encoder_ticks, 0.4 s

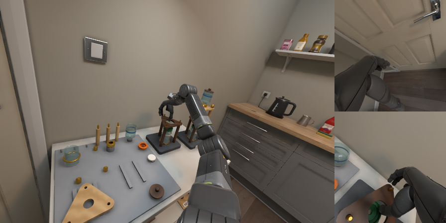R joints -4 82 60 65 68 -86 -13, 373 -767 173, -3 -3 -100, 91 -42 -1, 61, tips 15 8 124, 23 85 125, 6 85 125, -10 41 66, -21 39 60. L joints 124 16 -53 77 64 -115 50, 568 79 383, 0 0 -100, -100 0 0, 96, tips 15 12 123, 21 -106 124, 4 -106 125, -13 -107 122, -28 -104 102. Torso joints 129. Base. Head -68 17. Camera 163 -90 495, 27 -89 -38, -90 -37 23
1998,2979,2729,2789,2826,1072,1901,61,15,8,124,23,85,125,6,85,125,-10,41,66,-21,39,60,3454,2230,1441,2927,2776,741,2614,96,15,12,123,21,-106,124,4,-106,125,-13,-107,122,-28,-104,102,129,0,0,2048,1273,2242

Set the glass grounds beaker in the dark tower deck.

2010,3004,2721,2842,2832,1039,1975,60,15,8,124,23,85,125,6,85,125,-10,41,65,-21,39,60,3454,2230,1441,2927,2776,741,2614,96,15,12,123,21,-106,124,4,-106,125,-13,-107,122,-28,-104,102,129,0,0,2048,1275,2242
